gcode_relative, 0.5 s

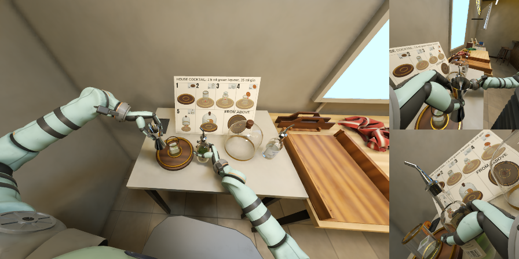R 440 88 74, 14 98 -13, 99 -14 0, 34, tips 13 15 105, 17 71 107, 3 52 106. L 366 213 223, -46 -59 -67, -79 61 1, 7, tips 13 -26 104, 13 -52 105, 6 -38 53. Base. Head 13 43. Camera 119 20 564, 65 16 -74, 22 -98 -2

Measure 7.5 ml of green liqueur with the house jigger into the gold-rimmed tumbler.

T1 G91 G1 X0.0 Y0.0 Z0.0 A0.0 B0.0 C0.0 S19.1
T2 G91 G1 X-1.4 Y1.5 Z-4.2 A-1.6 B0.2 C0.9 S0.0
